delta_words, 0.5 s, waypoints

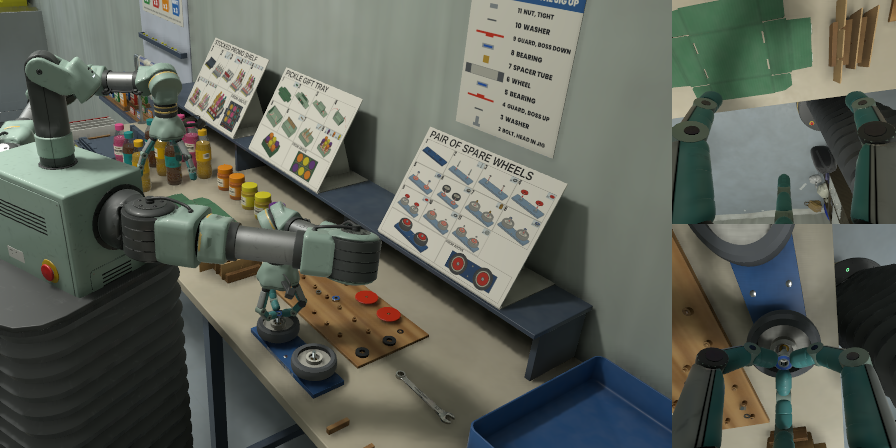R -98 860 1200, 0 100 0, -99 0 15, 16, tips 0 -16 132, 14 8 132, -14 8 132. L -421 674 1599, 0 100 0, 84 0 -54, 142, tips 0 82 147, 71 -41 147, -71 -41 147. Base. Camera 923, 2 46 89, 100 -4 0

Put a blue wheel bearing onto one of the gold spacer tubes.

R down 10 close 15t500506496i493494495m509496494 B500500500
